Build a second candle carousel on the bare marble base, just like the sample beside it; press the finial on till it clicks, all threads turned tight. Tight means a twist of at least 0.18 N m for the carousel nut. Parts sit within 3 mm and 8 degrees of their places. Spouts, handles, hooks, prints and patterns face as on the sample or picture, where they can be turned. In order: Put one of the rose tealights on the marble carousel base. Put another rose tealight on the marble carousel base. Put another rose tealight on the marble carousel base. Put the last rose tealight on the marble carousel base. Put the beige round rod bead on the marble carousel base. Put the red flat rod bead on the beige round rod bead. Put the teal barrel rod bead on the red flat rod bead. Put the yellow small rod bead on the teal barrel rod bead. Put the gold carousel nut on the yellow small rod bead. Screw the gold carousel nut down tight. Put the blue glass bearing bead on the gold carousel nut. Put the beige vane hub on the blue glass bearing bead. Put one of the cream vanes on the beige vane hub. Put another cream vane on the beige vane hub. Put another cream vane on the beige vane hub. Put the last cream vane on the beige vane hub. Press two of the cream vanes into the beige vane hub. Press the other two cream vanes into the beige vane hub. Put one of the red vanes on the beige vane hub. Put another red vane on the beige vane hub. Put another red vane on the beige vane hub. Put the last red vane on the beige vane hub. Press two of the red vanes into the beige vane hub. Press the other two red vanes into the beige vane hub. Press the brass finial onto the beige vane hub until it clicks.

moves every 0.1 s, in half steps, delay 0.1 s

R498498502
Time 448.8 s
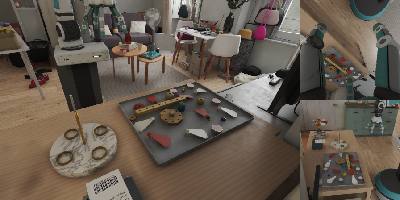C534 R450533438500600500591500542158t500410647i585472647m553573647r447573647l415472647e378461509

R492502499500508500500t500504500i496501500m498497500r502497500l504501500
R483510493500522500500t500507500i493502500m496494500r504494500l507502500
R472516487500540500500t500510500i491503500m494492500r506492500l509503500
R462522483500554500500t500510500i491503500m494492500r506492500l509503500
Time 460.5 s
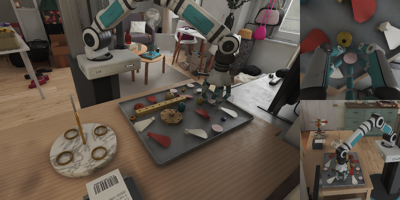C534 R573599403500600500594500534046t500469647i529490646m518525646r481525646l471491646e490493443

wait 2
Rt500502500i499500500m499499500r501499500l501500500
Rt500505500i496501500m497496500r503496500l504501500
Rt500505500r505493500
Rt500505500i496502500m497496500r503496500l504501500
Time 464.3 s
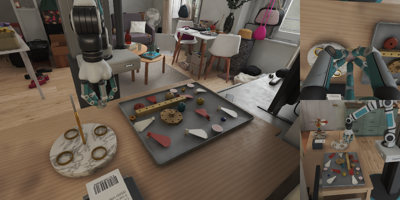C534 R454579367500600500593500463023t500480645i520493645m511516645r489516645l480494645e433464452

R416512443500516502500
R440524437500514502500
R464534435498514502500
R484540449498512502500
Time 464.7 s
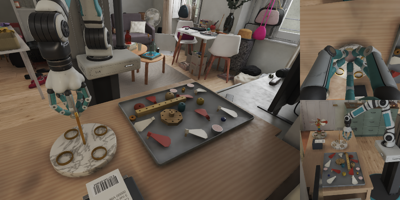C534 R436582355501600501587500451023t500480645i520493645m512516645r489516645l480494645e430467441

R497538469498510502500
R502524486t500503498i494502497m497495497r503495497l506502497
Rt500502499m497496498r503496498l505501498
Ri495502498m498497498r502497498l504501498
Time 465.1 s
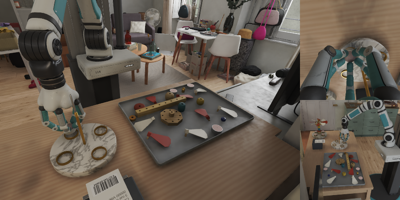C534 R434590347500600500584500445023t500480645i520493645m512516645r489516645l480494645e430471432

Rt500501500i494503497m497497498r503496498l506502497
Rt500502499i492503496m496496497r504495497l508503496
Rt500502499m496495497
Rr504495496l508503495
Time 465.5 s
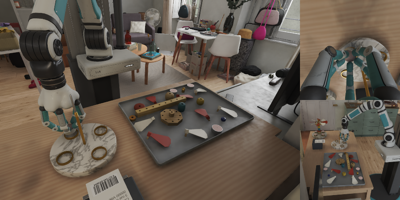C534 R434590347500600500584500445019t500483643i521493645m511515644r489514644l480493646e430471432

Rt500502500i493503497m497496498r504495498l507503497
hold
Rt500492504i509497505m506509505r494509505l490497505
Rt500488504i513496505m509512505r491512505l486496505
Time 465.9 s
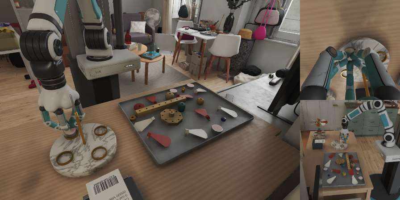C534 R434590347500600500584500445011t500485643i512496642m508510642r493510642l488496642e430471432

Rt500486503i515495504m509513504r490514504l485495504
Rt500488500i513496501m508511501r492512501l487496501
hold
Rt500496500m503504500r497504500
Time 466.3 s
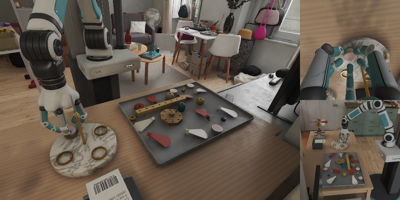C534 R434590347500600500584500445043t500470647i527491646m517523646r483523646l472491646e430471432

hold
R500498500
hold
R498498500
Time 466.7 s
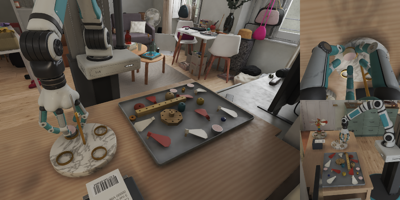C534 R434590346500600500584500445052t500466647i532490646m520527646r481527646l468490646e430471432

R498498500
hold
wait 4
R499498504
hold
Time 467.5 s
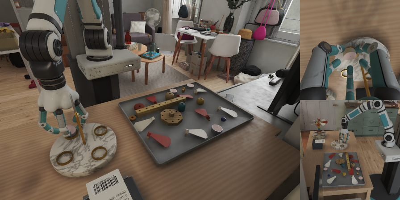C534 R434590346500600500584500445052t500466647i532490646m520527646r480527646l468489646e430471431

hold
R500508502
R500516502
R500520502
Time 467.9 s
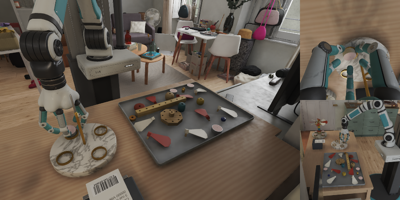C534 R434591346500600500584500445052t500466647i532490646m520527646r480527646l468489646e430472431

R500518502
R500510502
hold
hold
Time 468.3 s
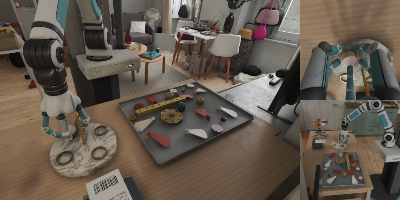C534 R434595346500600500584500445052t500466647i532490646m520527646r480527646l468489646e430473429

R500498500t500502500i499500500m500499500r501499500l501500500
Rt500505500i496501500m498496500r502496500l504501500
R502498498t500505500
R502498498i496501500m497497500r502497500l504501500
R502498498t500502499m498498499r502498499
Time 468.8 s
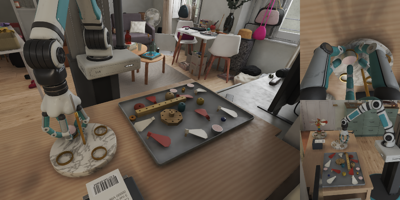C534 R435595346500600500584500445045t500470647i529490646m518525646r482524646l470490646e431473429

R500498498t500505498i495502498m496495498r504495498l505502498
Rt500501500i499500500m500499500r501500500l501501500
Rt500502499i497501499m499498499r501498499l503501499
Rt500502499i497501499m498498499r502497499l503501499
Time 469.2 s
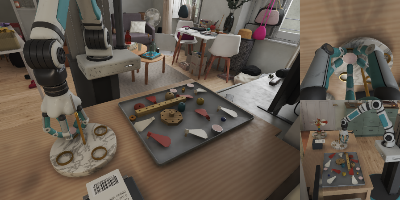C534 R435595345500600500584500445037t500474646i525492645m515521645r485521645l474492645e431473429

Rt500498501i501500501m501502501r499501501l499500501
Rr498502502
Ri503499502r498503502
Rt500497501i503499501m502502501r498503501l497499501
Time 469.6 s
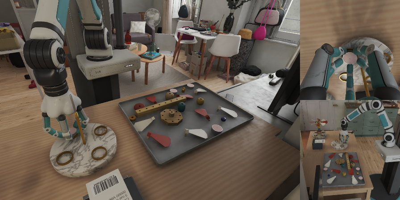C534 R435595345500600500584500445040t500472647i526491646m516522646r484522647l474492646e431473429

Rt500495500i505498500m503504500r497504500l495498500
hold
Rl497499500
R500494502
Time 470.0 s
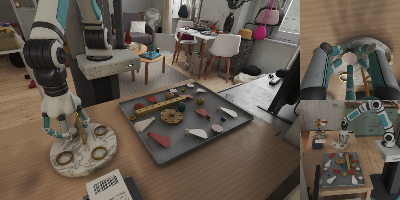C534 R435595345500600500584500445049t500467647i530490647m519526646r481526647l469490646e431473429

R500476502
R499456508
R502446525500502500500
R506448546500504500500
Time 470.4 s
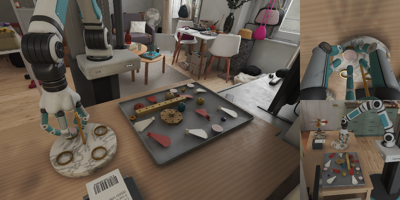C534 R435588347500600500584500445050t500467647i531489647m519526646r481527647l469490647e431470434

R523458567500504500500
R543468580500504500500
R559478583500504500500
R570486579502504500500
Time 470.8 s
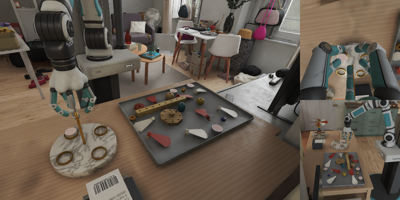C534 R441581359500600499582500443050t500467647i531489647m519526646r481527647l469490647e431465446

R577490574502504498500
R580494568502504498500
R582496565500504498500
R585498561500506498500
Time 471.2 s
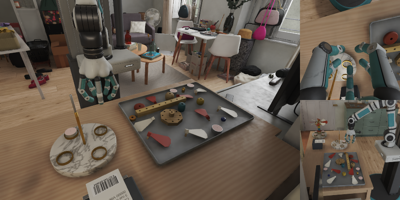C534 R457578376499600499580500440050t500467647i531489647m519526646r481527647l469490647e433462459

R587498559
R587498559502504498500
R590500558502504498500
R590500556500504498500
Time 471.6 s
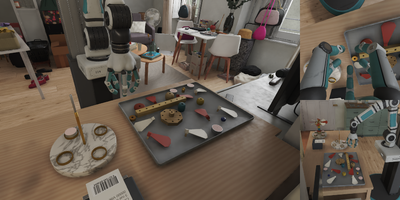C534 R477578389499600499578500437050t500467647i531489647m519526646r481527647l469490647e433461464

R590500554500504498500
R590500554502506498500
R590502554
R592504554500504498500
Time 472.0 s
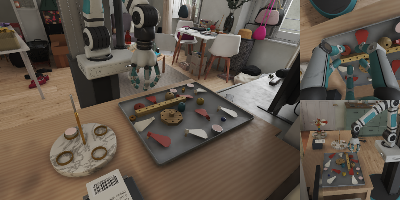C534 R499578403499600500575500434050t500467647i531489647m519526646r481527647l469490647e438462464

R592504554500504498500
R590504554500504498500
R590504554500506498500
R590506554
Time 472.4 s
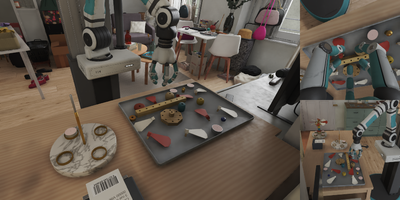C534 R519580415499600499573500432050t500467647i531489647m519526646r481527647l469490647e447464462

R590508556502504498500
R588510555502504498500
R586512555500504498500
R586516557500504498500
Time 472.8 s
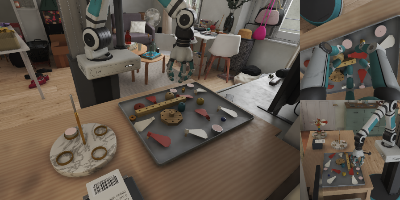C534 R537581426499600500571500430050t500467647i531489647m519526646r481527647l469490647e457467461

R580524556500504498500
R569532550500504498500
R547538536500504498500
R525538520
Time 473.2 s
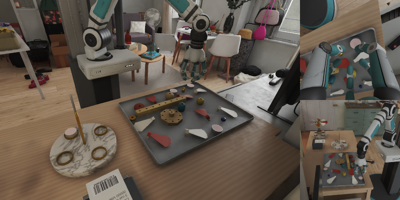C534 R555587438499600499569500427050t500467647i531489647m519526646r481527647l469490647e470472462

R507522507
hold
hold
hold
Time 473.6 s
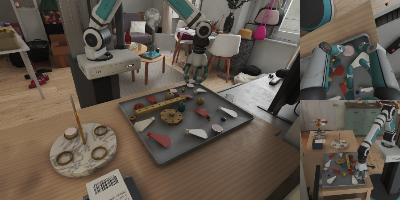C534 R559592441500600500568500427050t500467647i531489647m519526646r481527647l469490647e475475462

hold
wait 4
Rt500480500i502500500m495493500r505493500l498499500
R498498500
hold
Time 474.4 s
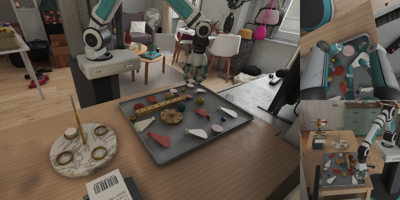C534 R559592441500600500568500427053t500452647i532489647m516522646r484522647l468489647e475475462

hold
hold
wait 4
R496510499
R496522499
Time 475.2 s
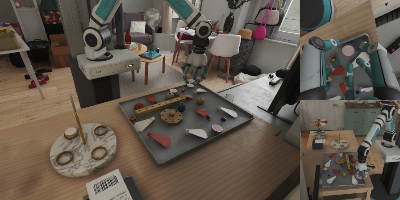C534 R559592441500600500568500427052t500447647i533489647m514520646r486520647l467489647e475475462

R496524501
R498518502
R498518502
R496518499
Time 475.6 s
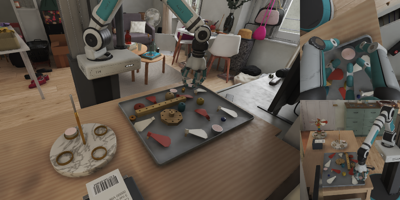C534 R558597441500600500568500427052t500447647i533489647m514520646r486520647l467489647e477476461

R498510500
hold
hold
hold
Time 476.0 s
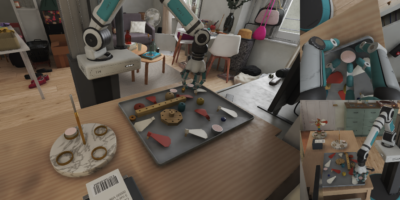C534 R558600441500600500568500427052t500447647i533489647m514520646r486520647l467489647e478477461

Ri491503500l509503500
hold
Ri492503500l508503500
hold
Ri496501500l504501500
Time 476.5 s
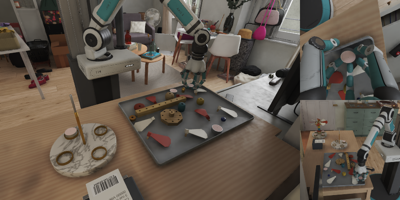C534 R558600441500600500568500427052t500447647i525492648m514520646r486520647l475492648e478477461

Ri494501499l506501499
Ri492501498l508502498
Ri490501496l509502497
Ri490501495l510502495
Ri490500495l510501495
hold
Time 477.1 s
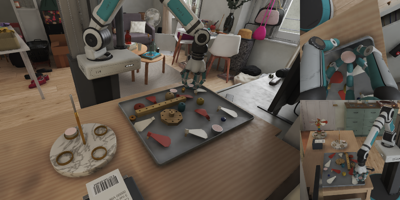C534 R558600441500600500568500427052t500447647i524493647m514520646r486520647l476493648e478477461

hold
R496482501
R496466501
R498460500
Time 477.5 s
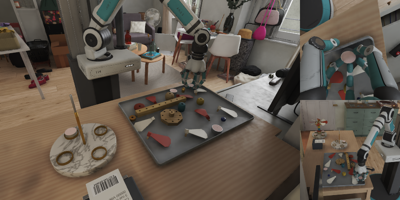C534 R558599441500600500568500427052t500447647i524492647m514520646r486520647l476493647e477477461

R498466500502502500500
R498478500
R498490500500500500500
hold
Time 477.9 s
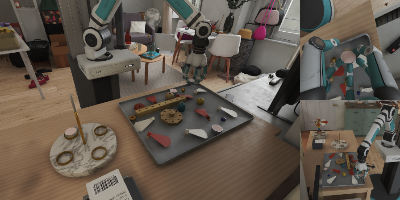C534 R558592441500600500567500426052t500447647i524492647m514520646r486520647l476493647e474475461

hold
R498488502500502500500t500502500i499500500r502498500l501499500
R494474499500504500500t500505500m498498501
R484460487500510498500t500508500
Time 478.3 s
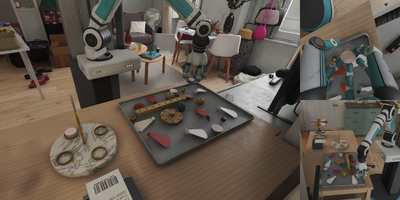C534 R558590441500600500567500426051t500448647i525492647m514520646r486519647l475493647e474475461

R470454475500516500500t500510500
R448458457500520500500t500511500
R433470442500524500500t500511500
R422482432500528500500t500511500
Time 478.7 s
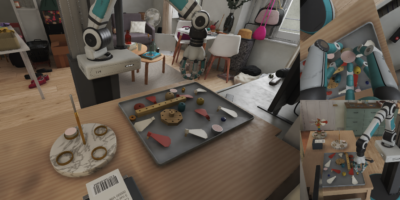C534 R550582433500600500557500418040t500461647i526492648m513518647r487518647l475493648e466470461

R421490428500528500500t500511500
R421496428500528502500t500511500
R421500430498528502500t500501499i493502497m497496498r502497498l506501497
R421500430498528500500t500502497i488503495m494491495r506491495l512503495
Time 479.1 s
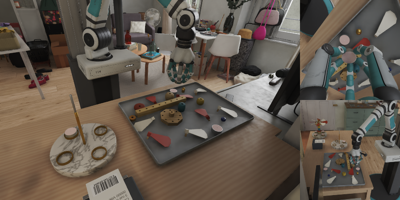C534 R531581415500600500535500406033t500471648i525492647m513518647r487518647l475493647e454466458

R419500427500528500500t500505496i484505493m491487493r508487493l516505493
R419500427500528502500t500507497i485505493r508489494l515505493
R421502430500528502500t500507497m493490494r507491494l514506493
R421500430498528502500i486505494
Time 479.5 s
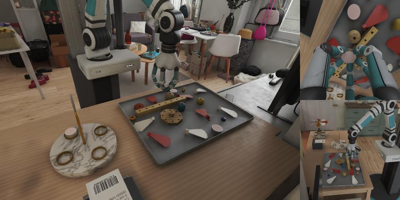C534 R513581399500600501514501401031t500470646i524492647m511516647r488516646l476492647e448465456

R421496428498528500500
R421496430500528500500l513505494
R419496429500528502500
R419496429498528502500
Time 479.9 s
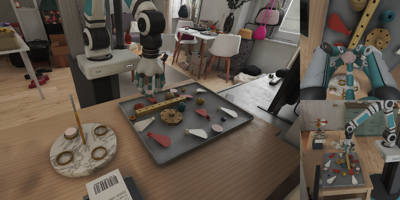C534 R496581383500600501492501400031t500470646i524492647m511516647r488516646l476493647e444465452

R419496429498528502500
R418498431500528500500
R418500433500528500500
R418506433498528502500
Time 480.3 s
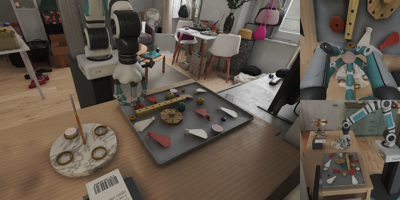C534 R481581370501600501473501404031t500470646i524492647m511516647r488516646l476493647e441466448

R420514434498526502500
R424524436500526502500
R428532443500526502500
R448538461498522500500
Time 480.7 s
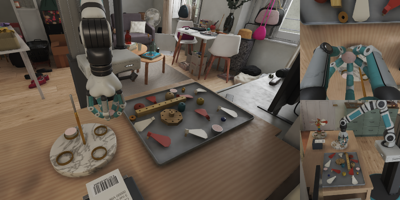C534 R463585355500600501454501411031t500470646i524492647m511516647r488516646l476493647e439468439

R471536479498516500500
R487522492
hold
R500498502
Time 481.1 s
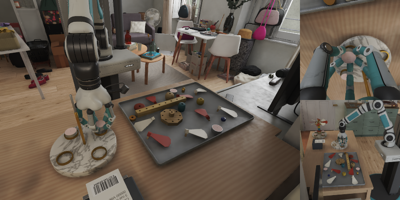C534 R458592350500600500446501416031t500470646i524492647m511516647r488516646l476493647e438472432

hold
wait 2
R500498502
R502498502
hold
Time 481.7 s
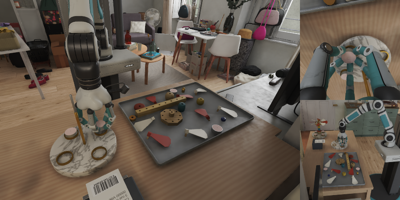C534 R458591350500600500446500416031t500470646i524492647m511516647r488516646l476493647e438471432

hold
hold
R496506497
R495512495
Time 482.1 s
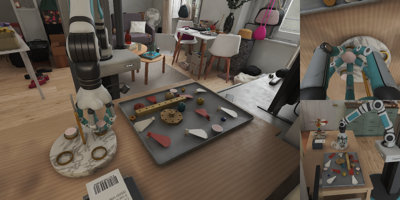C534 R458592350500600500446500416031t500470646i524492647m511516647r488516646l476493647e438472432

R497512495
R498508500i486505493m493489494r506491495l513506494
R498506502
R498506502
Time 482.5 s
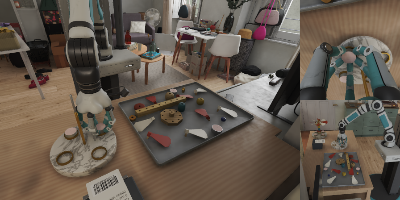C534 R458594349500600500446500416031t500470646i524492647m512516647r488516646l476493647e438473430

R498504502m493489493l514505493
hold
hold
Rt500503499i493503497m497495497r503495498l507502497
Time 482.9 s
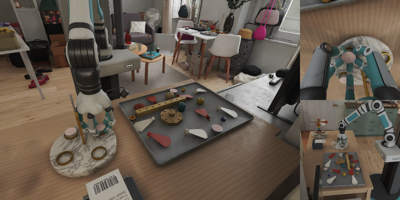C534 R458595349500600500446500416030t500470646i524492647m511516646r488516646l476493647e438473430

Rt500501500i500500501m500500501r501500500l500501500
Rt500499500i501500500m501500500r500501500l499500500
Rm501500500
Rt500499499i500500499m500500499r499500499
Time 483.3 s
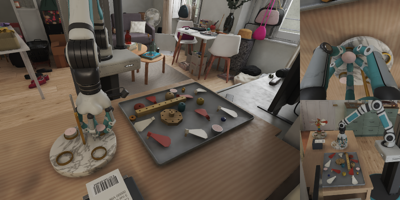C534 R457595349500600500446500416034t500469646i526492647m512517647r488518647l474493647e438473430

Rt500499500i501500500m500501500r499501500l499499500
Rt500495500i505498500m503504500r496504500l495498500
Rt500493500i510497499m507510499r493509500l491496499
Rt500495500i507498499m508510499r493509500l493497499
Rr495507500l496498500
R500486502500502500500t500501500
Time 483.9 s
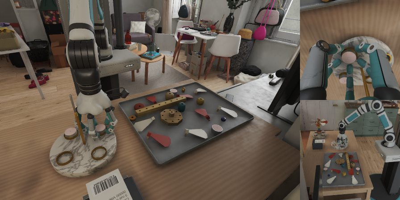C534 R457595349500600500446500416051t500462646i533489646m518525646r482525646l467490646e438473430

R502462502500504500500
R510446512500510500500t500502500
R527444531500518500500
R546450552500526500500
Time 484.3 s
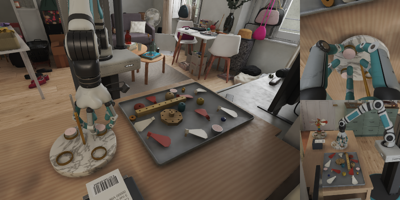C534 R459588350500600500442500418056t500463646i534489646m521529646r479528646l466489647e438471434

R560460567500530500500
R568470576500532500500
R574480579500532500500
R574486579500532498500
